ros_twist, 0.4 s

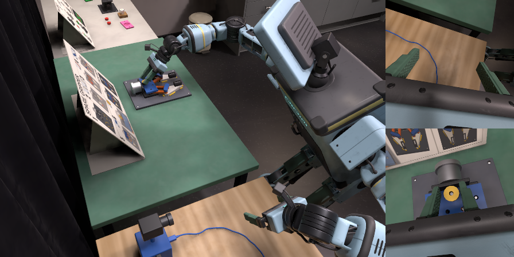R 658 -511 77, 69 13 -71, 17 -98 -1, 36. L 414 307 160, 18 -68 -71, -97 -26 0, 110. Base. Camera 740 711 938, -18 -69 -70, -97 24 1

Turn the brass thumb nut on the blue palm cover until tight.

right_twist: {linear: {x: -0.003, y: 0.017, z: 0.004}, angular: {x: 0.00, y: 0.00, z: 0.00}}
right_gripper: {position: 0.036}
left_twist: {linear: {x: 0.000, y: 0.000, z: 0.000}, angular: {x: 0.00, y: 0.00, z: 0.00}}
left_gripper: {position: 0.110}
cmd_vel: {linear: {x: 0.000, y: 0.000}, angular: {z: 0.000}}
